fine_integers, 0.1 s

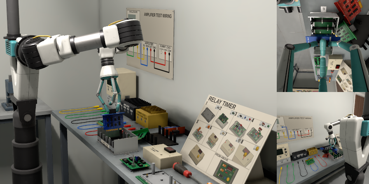R 376 -164 168, -2 -31 -95, 86 -49 14, 40, tips 0 -24 201, 20 13 200, 27 -15 165. Base. Camera -434 -2036 676, 44 87 -21, 89 -45 0
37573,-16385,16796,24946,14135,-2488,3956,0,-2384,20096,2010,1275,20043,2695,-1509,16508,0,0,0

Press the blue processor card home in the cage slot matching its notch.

37645,-16360,14987,24948,14145,-2461,2420,0,-2118,20044,1698,921,19939,2690,-1499,16504,-1,-7,0
